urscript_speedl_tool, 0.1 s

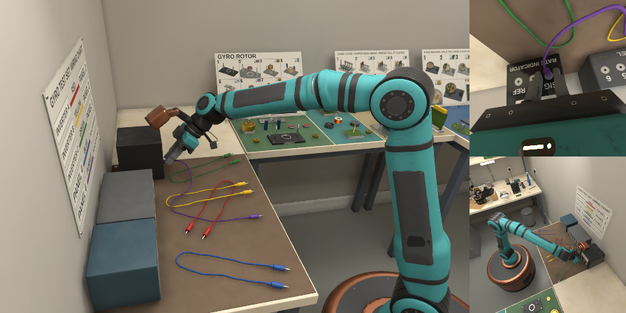R -195 601 976, -63 76 -17, 26 0 -97, 23. Base. Camera 663, 2 51 86, 100 -4 0

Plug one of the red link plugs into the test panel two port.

speedl(in_tool([-0.007, 0.010, -0.087, -0.04, -0.04, -0.02]), a=5)
rq_move(202)
set_base([0.000, 0.000, 0.00])
